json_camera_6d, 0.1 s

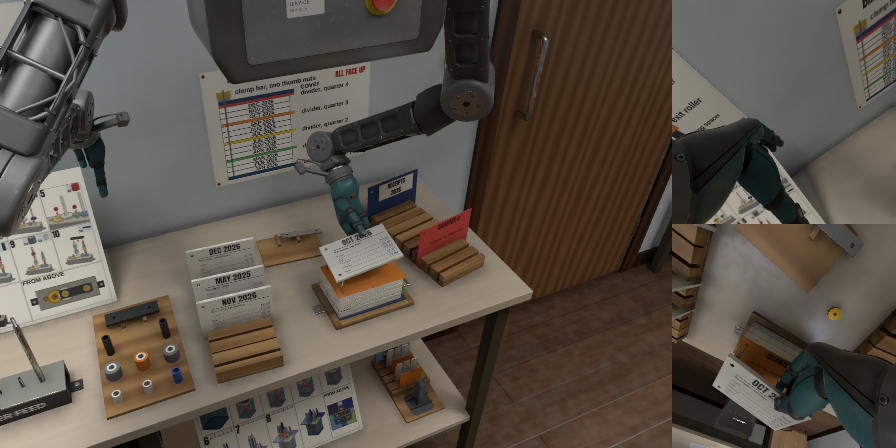R 55 23 1244, 40 59 -70, 11 72 68, 0, tips 15 38 124, 24 54 125, 5 54 125, -10 43 56. L -463 -95 1135, 0 79 61, 39 56 -73, 96, tips 15 12 123, 21 -106 124, 4 -106 125, -13 -107 122. Base. Camera 915, 0 -79 -61
{"right": {"position": [0.055, 0.023, 1.244], "rotation": [-0.910, 0.351, -0.222, 0.113, 0.724, 0.681], "gripper": 0.000, "thumb": [0.015, 0.038, 0.124], "index": [0.024, 0.054, 0.125], "middle": [0.005, 0.054, 0.125], "ring": [-0.010, 0.043, 0.056]}, "left": {"position": [-0.463, -0.095, 1.135], "rotation": [0.920, -0.240, 0.309, 0.391, 0.564, -0.728], "gripper": 0.096, "thumb": [0.015, 0.012, 0.123], "index": [0.021, -0.106, 0.124], "middle": [0.004, -0.106, 0.125], "ring": [-0.013, -0.107, 0.122]}, "base": [0.000, 0.000, 0.000]}

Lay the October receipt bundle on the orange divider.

{"right": {"position": [0.055, 0.024, 1.247], "rotation": [-0.897, 0.358, -0.258, 0.097, 0.731, 0.676], "gripper": 0.000, "thumb": [0.016, 0.061, 0.115], "index": [0.021, 0.042, 0.120], "middle": [0.005, 0.045, 0.120], "ring": [-0.010, 0.043, 0.056]}, "left": {"position": [-0.463, -0.095, 1.135], "rotation": [0.920, -0.240, 0.309, 0.391, 0.564, -0.728], "gripper": 0.096, "thumb": [0.015, 0.012, 0.123], "index": [0.021, -0.106, 0.124], "middle": [0.004, -0.106, 0.125], "ring": [-0.013, -0.107, 0.122]}, "base": [0.000, 0.000, 0.000]}
